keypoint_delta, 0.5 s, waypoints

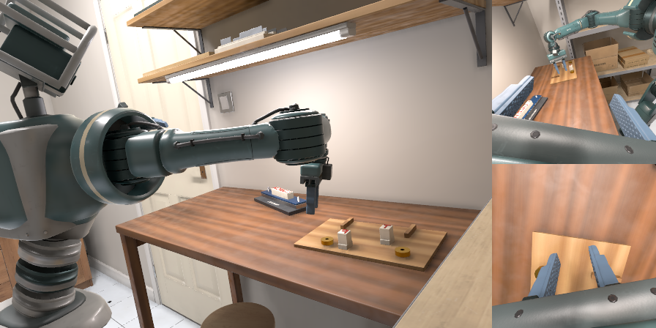R 132 285 884, -14 99 5, 34 0 94, 42. L -323 54 1158, 72 20 -67, -67 43 -60, 110. Base. Camera 1266, -2 17 99, 99 15 0

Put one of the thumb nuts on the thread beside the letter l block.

R499528421543501482523503487 L500500500 B500500500
